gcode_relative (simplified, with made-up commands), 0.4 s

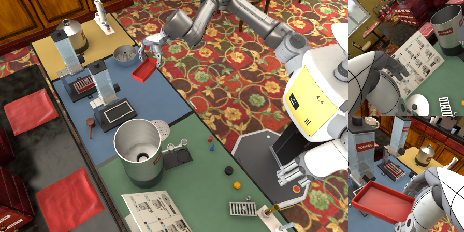R 683 -361 298, 17 21 -96, 63 -78 -6, 58, tips 13 14 134, 25 87 135, 7 88 136, -11 46 60. L 414 279 442, 1 0 -100, -100 -10 -1, 77, tips 11 -5 134, 26 -97 136, 7 -98 135, -11 -43 71. Base. Camera 789 403 1076, -14 -51 -85, -96 27 0

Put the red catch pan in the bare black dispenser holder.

T1 G91 G1 X38.2 Y-23.2 Z-82.6 A-0.2 B0.4 C-8.5 S42.4
T2 G91 G1 X0.0 Y0.0 Z0.0 A0.0 B0.0 C0.0 S76.7
